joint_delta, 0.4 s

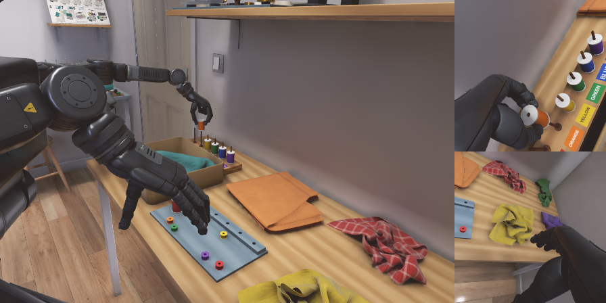R joints 119 80 -101 126 75 -73 48, 421 -326 271, 0 0 -100, 100 0 0, 96, tips 15 -12 123, 21 106 124, 4 106 125, -13 107 122, -28 104 102. L joints 87 73 -91 60 105 -48 -21, 535 599 146, 1 -1 -100, -100 4 -1, 25, tips 15 -26 124, 24 -65 125, 6 -66 125, -10 -41 59, -22 -41 53. Torso joints 270. Base. Camera 456 -741 559, 14 91 -38, 99 -14 3

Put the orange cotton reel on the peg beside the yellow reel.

L482501501501510519494486t501494499i499503500m500503499r500500500l500500500 B500500500
